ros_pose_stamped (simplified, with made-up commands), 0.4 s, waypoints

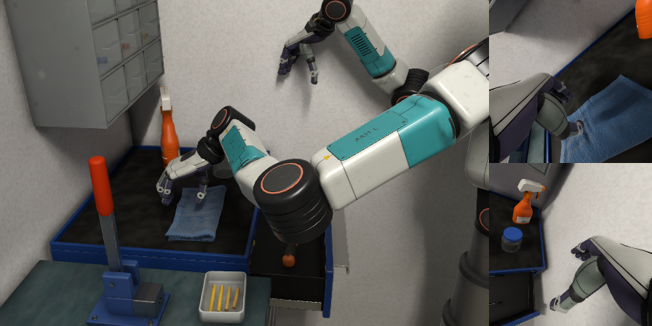R 565 9 414, 0 0 -100, 100 0 0, 93, tips 15 -10 122, 21 103 119, 4 105 123, -13 105 119, -28 101 98. L 546 417 214, 7 6 -100, -75 -66 -9, 50, tips 15 -15 122, 21 -80 123, 4 -80 123, -13 -81 120, -28 -82 106. Camera -232 933 765, 66 -60 -45, -68 -73 -2
right_pose: {position: {x: 0.5651, y: 0.0090, z: 0.4137}, orientation: {x: -0.707, y: -0.707, z: 0.000, w: 0.000}}
right_gripper: {position: 0.0931}
right_thumb: {thumb_x: 0.0148, thumb_y: -0.0097, thumb_z: 0.1220}
right_index: {index_x: 0.0213, index_y: 0.1034, index_z: 0.1191}
right_middle: {middle_x: 0.0039, middle_y: 0.1051, middle_z: 0.1229}
right_ring: {ring_x: -0.0126, ring_y: 0.1054, ring_z: 0.1195}
right_little: {little_x: -0.0284, little_y: 0.1015, little_z: 0.0984}
left_pose: {position: {x: 0.5462, y: 0.4167, z: 0.2140}, orientation: {x: -0.911, y: 0.411, z: -0.020, w: 0.041}}
left_gripper: {position: 0.0498}
left_thumb: {thumb_x: 0.0150, thumb_y: -0.0151, thumb_z: 0.1220}
left_index: {index_x: 0.0209, index_y: -0.0800, index_z: 0.1231}
left_middle: {middle_x: 0.0041, middle_y: -0.0797, middle_z: 0.1225}
left_ring: {ring_x: -0.0125, ring_y: -0.0808, ring_z: 0.1197}
left_little: {little_x: -0.0275, little_y: -0.0820, little_z: 0.1063}

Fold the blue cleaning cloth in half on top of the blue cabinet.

right_pose: {position: {x: 0.5650, y: 0.0091, z: 0.4136}, orientation: {x: -0.707, y: -0.707, z: 0.000, w: 0.000}}
left_pose: {position: {x: 0.5072, y: 0.4363, z: 0.2098}, orientation: {x: -0.916, y: 0.400, z: 0.014, w: -0.028}}
left_gripper: {position: 0.0504}
left_thumb: {thumb_x: 0.0151, thumb_y: -0.0151, thumb_z: 0.1217}
left_index: {index_x: 0.0210, index_y: -0.0795, index_z: 0.1225}
left_middle: {middle_x: 0.0044, middle_y: -0.0803, middle_z: 0.1233}
left_ring: {ring_x: -0.0125, ring_y: -0.0810, ring_z: 0.1197}
left_little: {little_x: -0.0277, little_y: -0.0819, little_z: 0.1064}
